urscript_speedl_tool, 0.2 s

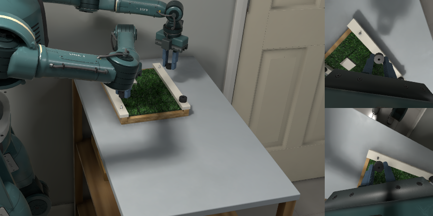R -65 902 1537, 0 100 0, -81 0 58, 27. L 91 905 1762, 0 100 0, 84 0 -54, 26. Base. Camera 1001, 4 53 85, 100 -7 0

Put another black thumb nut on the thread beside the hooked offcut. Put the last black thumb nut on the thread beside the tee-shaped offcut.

speedl(in_tool([-0.014, 0.007, -0.001, 0.01, -0.02, -0.27]), a=5) # right
rq_move(219) # right
speedl(in_tool([0.060, -0.051, 0.003, 0.01, -0.01, -1.94]), a=5) # left
rq_move(217) # left
set_base([0.000, 0.000, 0.00])
